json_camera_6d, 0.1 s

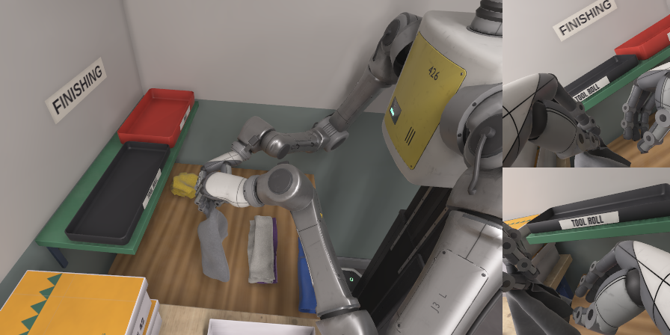R -107 90 792, -9 99 -13, -100 -8 4, 14, tips 16 36 134, 25 64 135, 6 66 135, -11 66 131. L -99 84 703, -39 52 76, 88 46 14, 0, tips 17 -41 136, 26 -53 135, 7 -54 137, -11 -51 131. Base. Camera 885, 4 -75 -66
{"right": {"position": [-0.107, 0.090, 0.792], "rotation": [-0.028, -0.132, -0.991, -0.996, -0.081, 0.038], "gripper": 0.014, "thumb": [0.016, 0.036, 0.134], "index": [0.025, 0.064, 0.135], "middle": [0.006, 0.066, 0.135], "ring": [-0.011, 0.066, 0.131]}, "left": {"position": [-0.099, 0.084, 0.703], "rotation": [0.272, -0.719, 0.640, 0.878, 0.457, 0.140], "gripper": 0.000, "thumb": [0.017, -0.041, 0.136], "index": [0.026, -0.053, 0.135], "middle": [0.007, -0.054, 0.137], "ring": [-0.011, -0.051, 0.131]}, "base": [0.000, 0.000, 0.000]}

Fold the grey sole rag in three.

{"right": {"position": [-0.109, 0.094, 0.787], "rotation": [0.007, -0.141, -0.990, -0.999, -0.046, -0.001], "gripper": 0.010, "thumb": [0.016, 0.036, 0.135], "index": [0.025, 0.065, 0.135], "middle": [0.007, 0.065, 0.135], "ring": [-0.011, 0.067, 0.131]}, "left": {"position": [-0.100, 0.084, 0.702], "rotation": [0.272, -0.719, 0.640, 0.878, 0.457, 0.140], "gripper": 0.000, "thumb": [0.020, -0.063, 0.127], "index": [0.022, -0.042, 0.131], "middle": [0.006, -0.046, 0.133], "ring": [-0.011, -0.052, 0.131]}, "base": [0.000, 0.000, 0.000]}
